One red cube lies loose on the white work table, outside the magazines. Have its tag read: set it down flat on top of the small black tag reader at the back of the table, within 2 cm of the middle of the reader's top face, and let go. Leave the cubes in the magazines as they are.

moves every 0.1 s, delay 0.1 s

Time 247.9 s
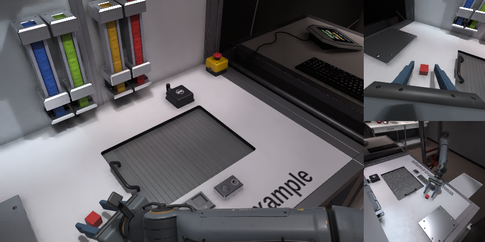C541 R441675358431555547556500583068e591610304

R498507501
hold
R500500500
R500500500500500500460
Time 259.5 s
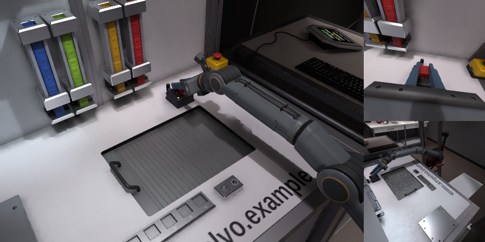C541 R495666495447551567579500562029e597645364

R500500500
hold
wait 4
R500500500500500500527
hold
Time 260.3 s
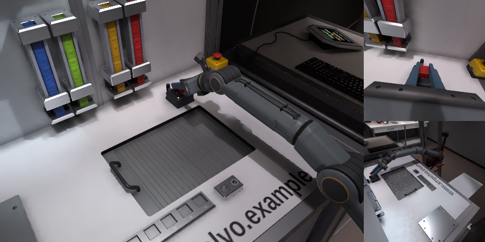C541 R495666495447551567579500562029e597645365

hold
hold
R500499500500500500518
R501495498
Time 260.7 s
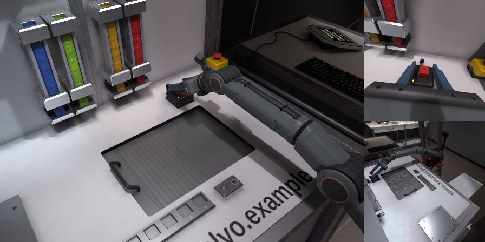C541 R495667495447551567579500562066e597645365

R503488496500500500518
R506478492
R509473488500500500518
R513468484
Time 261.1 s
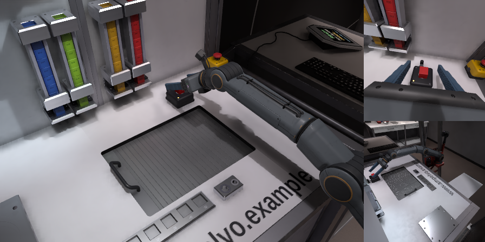C541 R497660493447551567579500562102e599638361

R516468481500500500518
R515472481
R512479484
R507489491499500499500
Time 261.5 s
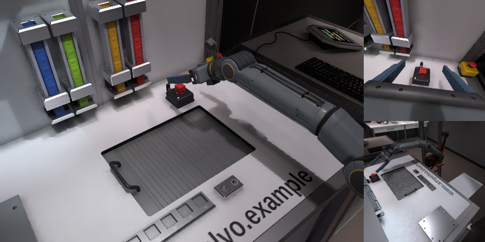C541 R503647485447551568579500562127e606624353

R503495496
hold
hold
hold
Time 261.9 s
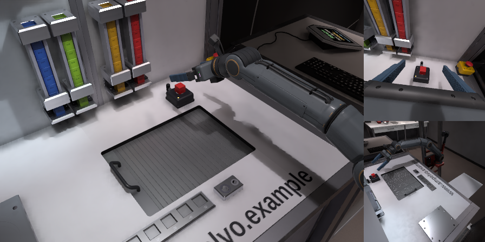C541 R504645484447552567579500562127e606623353

hold
hold
hold
hold
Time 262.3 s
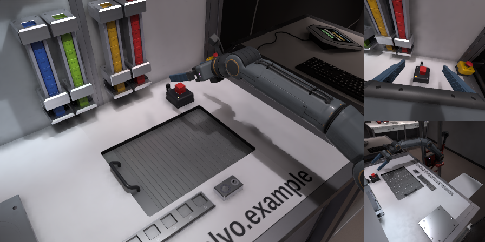C541 R504645484447552567579500562127e606623353

hold
hold
hold
hold
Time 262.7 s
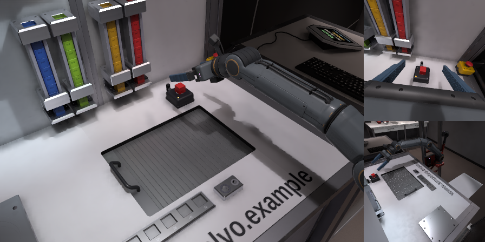C541 R504645484447552567579500562127e606623353

done
